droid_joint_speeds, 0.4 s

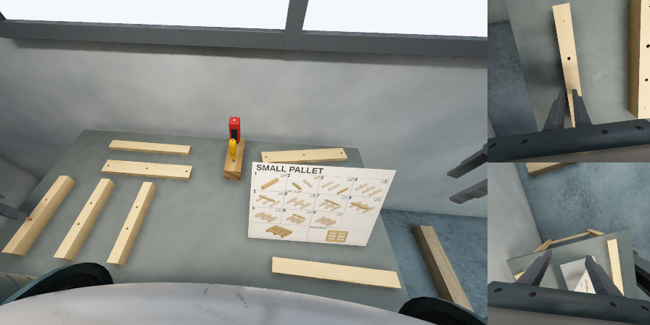R joints 109 89 -107 117 -89 91 -39, 423 -541 279, 0 0 -100, -91 40 0, 76. L joints 89 98 -121 77 98 -59 -23, 294 813 82, 0 0 -100, 0 -100 0, 16. Torso joints 770. Base. Head 5 54. Camera 126 7 725, 59 5 -81, 9 -100 0

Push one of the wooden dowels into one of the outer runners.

[0.00, -0.02, 0.00, 0.00, 0.00, 0.00, 0.01, 0.40, -0.08, -0.12, -0.15, -0.11, 0.17, 0.20, -0.07, 0.87, -0.001, 0.000, 0.000, 0.000, 0.00, 0.00]
